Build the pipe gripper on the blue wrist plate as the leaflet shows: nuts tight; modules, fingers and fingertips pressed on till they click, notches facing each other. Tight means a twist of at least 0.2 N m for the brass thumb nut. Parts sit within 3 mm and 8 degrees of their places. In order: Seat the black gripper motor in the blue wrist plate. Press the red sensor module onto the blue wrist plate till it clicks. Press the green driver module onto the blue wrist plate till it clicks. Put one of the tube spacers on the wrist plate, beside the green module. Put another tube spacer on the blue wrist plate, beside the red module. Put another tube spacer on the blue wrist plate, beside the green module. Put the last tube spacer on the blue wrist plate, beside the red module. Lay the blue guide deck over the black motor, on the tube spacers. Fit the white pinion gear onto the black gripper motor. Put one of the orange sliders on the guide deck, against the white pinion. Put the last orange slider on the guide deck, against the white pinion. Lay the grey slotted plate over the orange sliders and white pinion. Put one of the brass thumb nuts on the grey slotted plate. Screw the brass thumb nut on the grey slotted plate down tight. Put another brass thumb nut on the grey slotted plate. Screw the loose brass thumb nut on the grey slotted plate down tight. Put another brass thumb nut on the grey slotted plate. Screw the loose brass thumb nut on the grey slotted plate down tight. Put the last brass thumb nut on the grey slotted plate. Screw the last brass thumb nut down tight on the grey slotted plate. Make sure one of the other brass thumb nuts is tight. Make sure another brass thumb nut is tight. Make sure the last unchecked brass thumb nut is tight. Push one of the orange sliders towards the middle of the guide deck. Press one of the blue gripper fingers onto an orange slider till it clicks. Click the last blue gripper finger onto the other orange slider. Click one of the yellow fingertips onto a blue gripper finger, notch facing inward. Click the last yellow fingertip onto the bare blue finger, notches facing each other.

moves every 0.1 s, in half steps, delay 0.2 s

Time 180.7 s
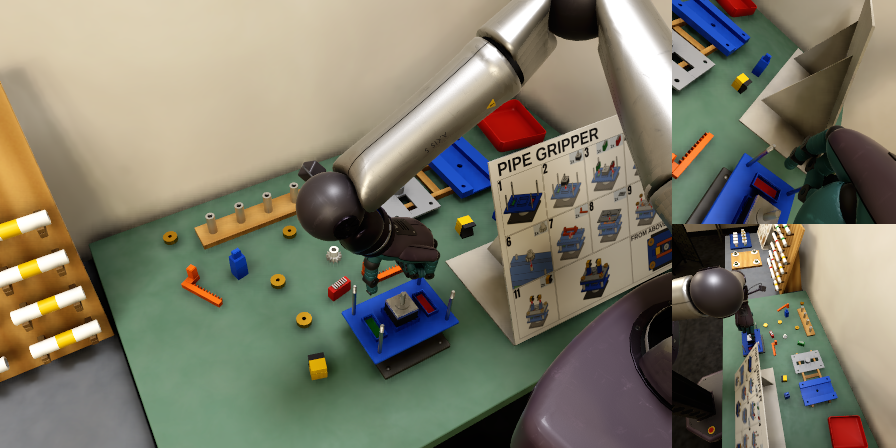C547 R523666383503600498586498550047t515505625i515591626m506543575r490540566l479539560e567570401

R426582559488482477500t500504500i500496500
R432610553490482478500i500498500
R443612545492482479500t500498500
R457600533494486484500t500505499i500492499m500500498r500500499l500500499
R473574521496490489500t500501500i500499500m500500499r499500500l500500499
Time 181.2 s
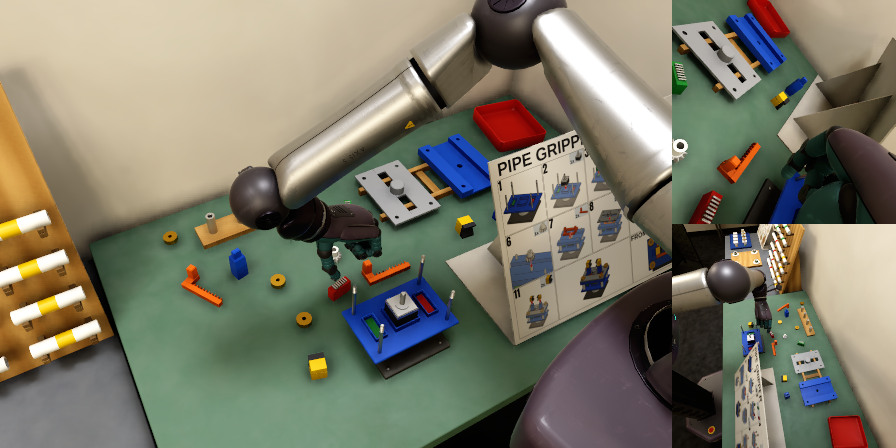C547 R507676395519598491579490561035t515512625i515581626m506543575r490540566l479539560e550577396

R488544512t501508499i501494499m500500499r500500499
Rt500499500i500504500m500500501r500500501l500500501
hold
hold
hold
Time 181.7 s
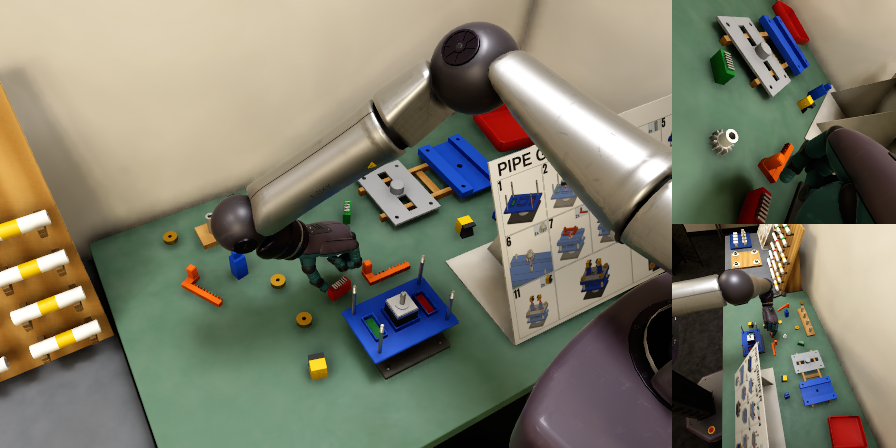C547 R502688399526596490575487565030t515516624i515578625m506543574r490540566l479539559e541589392

hold
R503510499
R503520499501500498500t500501500i500499500
R503528499t500507500i500494500m500500499r500500499l500500499
R503528499t500501500i500499500m500500499
R503524499t501509499i501492499m500500499r500500498
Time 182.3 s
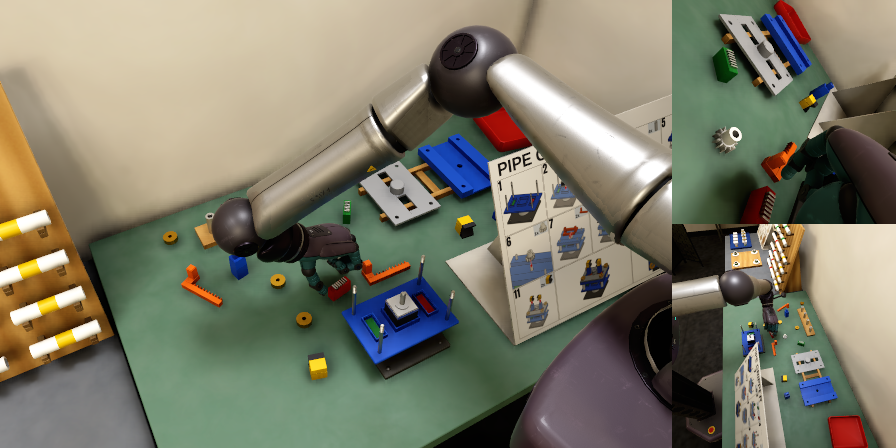C547 R502690399526596490575486565032t515514624i515580625m506543574r490540567l479539560e540590392

R503520499t500499500i500501500m500500501r500500501
Rt500498500m500500501r500500501l500500501
hold
hold
Rt500505500i500495500
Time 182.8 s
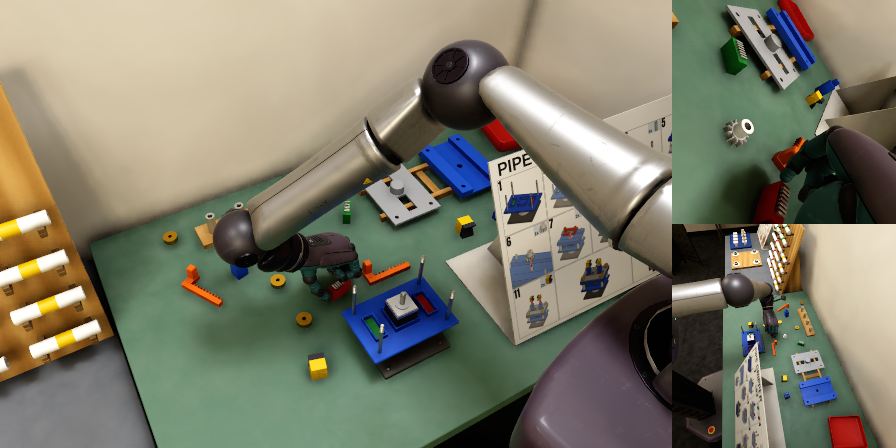C547 R503694399527596491575486565028t515517624i515577625m506543574r490540566l478539560e539593391

Ri500495500l501500500
Ri500495500
Rt500504500i500496500
Ri500496500
hold
Rt501511498i501488498m500500497r500500498l500500498
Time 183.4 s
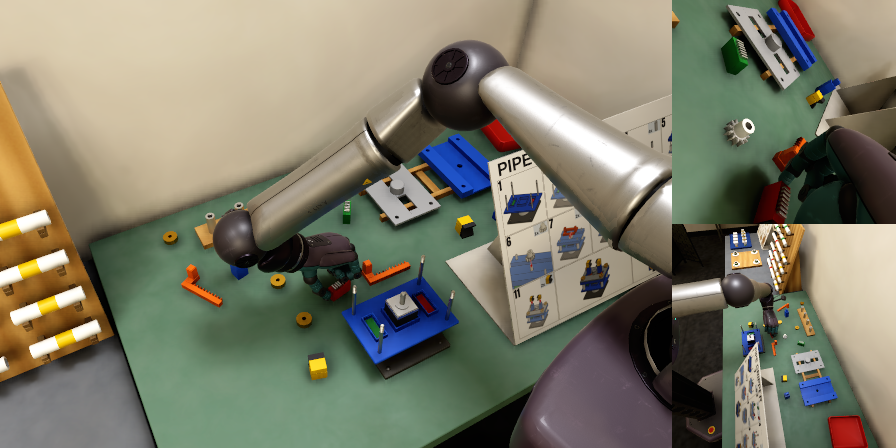C547 R502694399526596491575486565021t515522624i515572626m506543574r490540566l479539560e539593391

Rt501519495i502480495r500500497l500500497
Rt502522494i503478494m500500497r500500497l501500497
Rt502524494i503477493m500500497r500500497l501500497
Rm500500497r500500497
Rm500500497r500500497l500500498
Rm500500497r500500497l500500498
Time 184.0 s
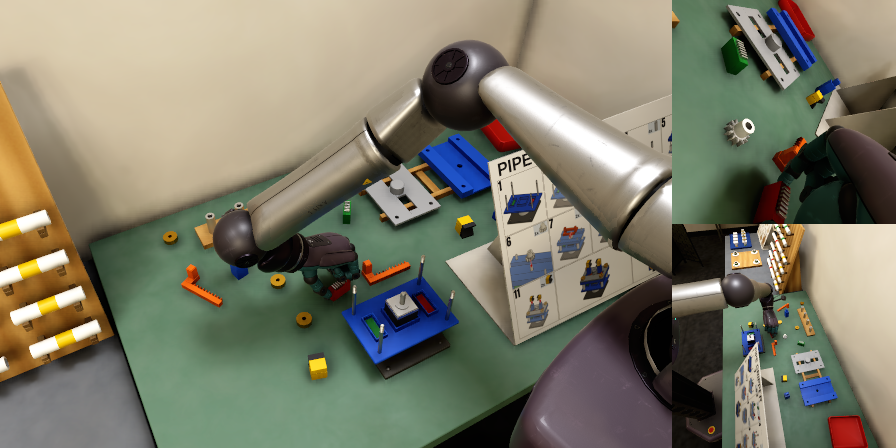C547 R502694399526596491575486565019t515523624i515571625m506544570r490540562l479539556e539593391

hold
Rm500500497r500501497l500501498
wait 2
Rm500501498r499501499l500501499
R504500500
hold
Rr500501499l500501499
hold
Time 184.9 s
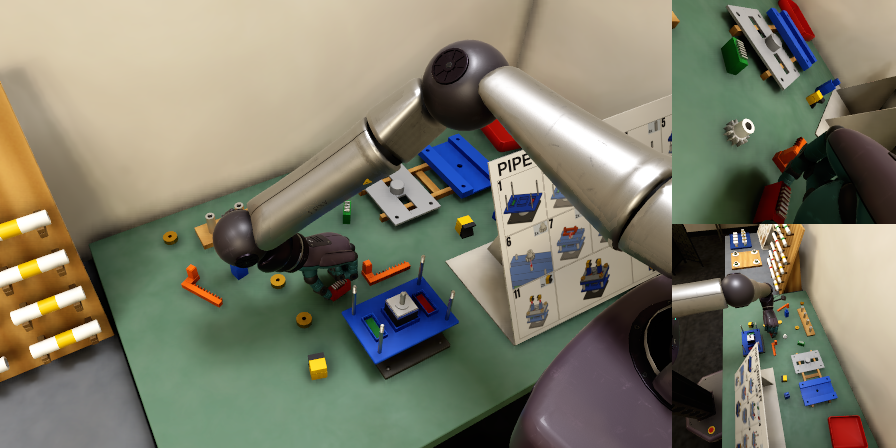C547 R503694399526596491575486565019t515523624i515571625m506545563r490541557l478541552e539593391

hold
R503482499502492501500
R503462499502482501500
R503442499502464501500e516448509
R503432497500446500500
R507428494500434500500
R510426493500428500500
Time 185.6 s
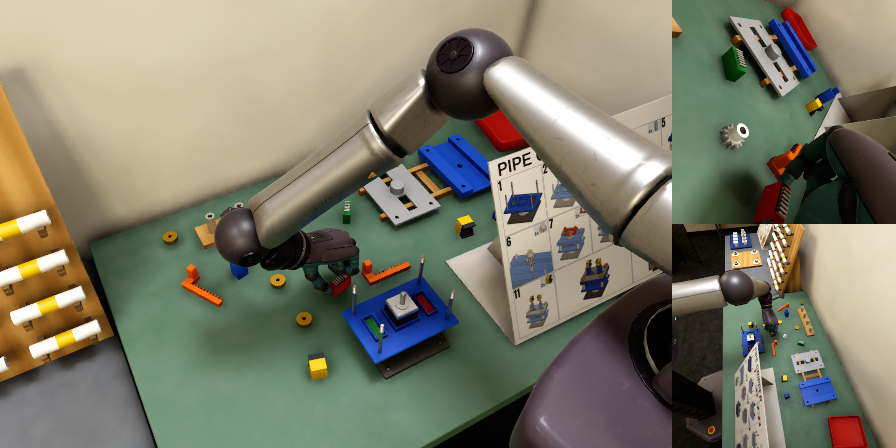C547 R503690399527596493569486571019t515523624i515571625m506545563r490542556l478542551e540589392

R516428489500428500500
R524430486500428500500
R534436482500428500500
R545442478501426498500e561412501
R553454474501426498500e570422505
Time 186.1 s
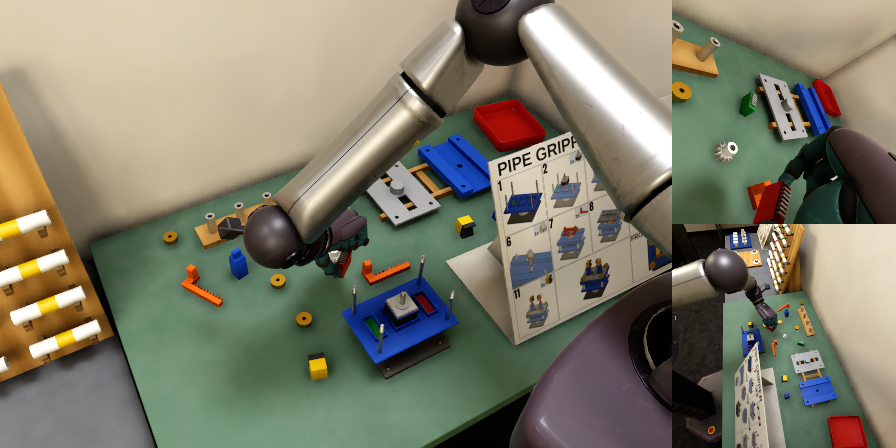C547 R504676398527596506530486594019t515523624i515571625m506545563r490542556l478542551e546572393

R561464471500426500500
R567476468500428500500t501523493r500501500
R570484466498430499500
R574496463498440499500
R582508460498456499500e556484507
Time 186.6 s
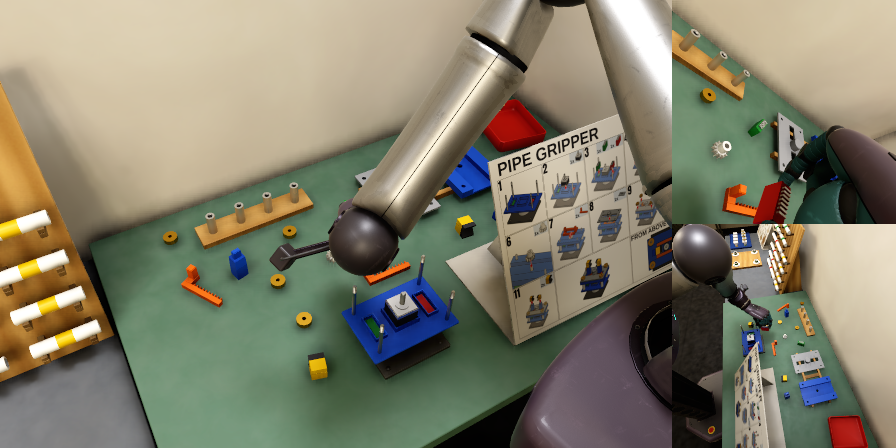C547 R514667394521596519480485597019t515523624i515571625m506545563r490542556l478542551e559556393

R592526456500474500500e543518521
R595542455
R578556463
R551560475
R525544487
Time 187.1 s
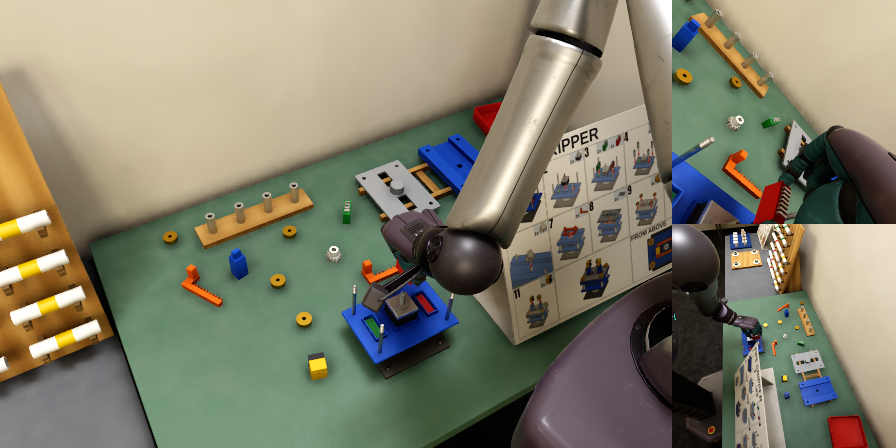C547 R530670387515596524453486587019t515524624i515571625m506545563r490543556l478542551e569554395

R511526494
R505508498500500500500
hold
hold
hold
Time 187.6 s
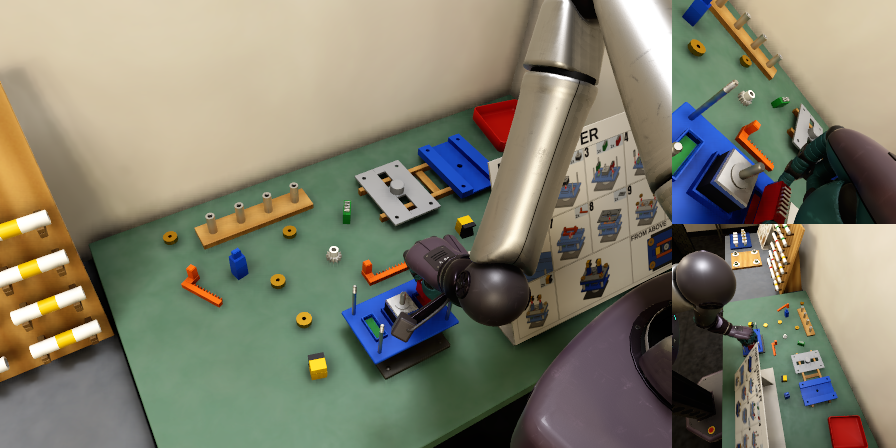C547 R536678384515596524453486587019t515524624i515571625m506545563r490543556l478542551e568563399

R501504498498500499500
R498508499496500498500
R498510499
R500512500
R501512498
R501512498
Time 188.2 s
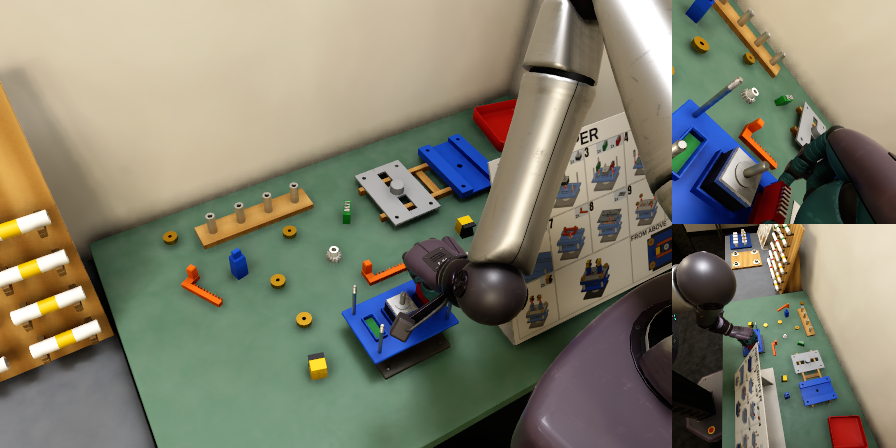C547 R536679384515596522452487587019t515524624i515571625m506545563r490543556l478542551e568564399

R501512498
R503514499
R503514499
R503516499e503518508
R503518499
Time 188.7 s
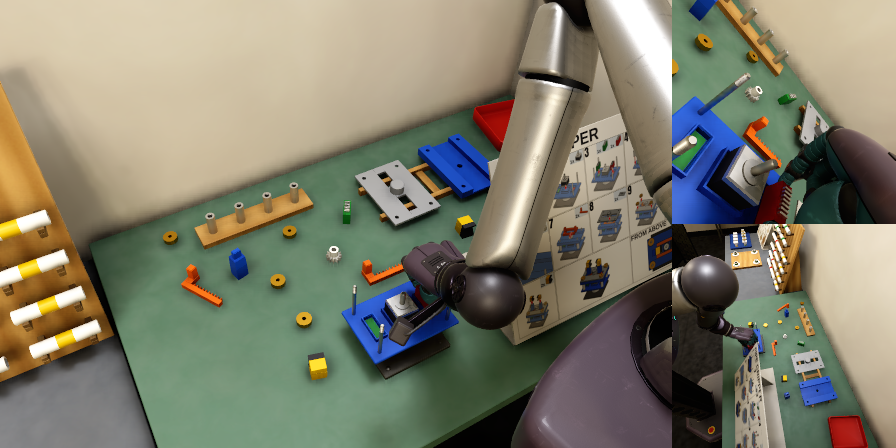C547 R536681383515596522452487587019t514524624i515571625m506545563r490543556l478542551e567566399

R504520500
R504522502
R504522500
R500500500500500500500
R502498501
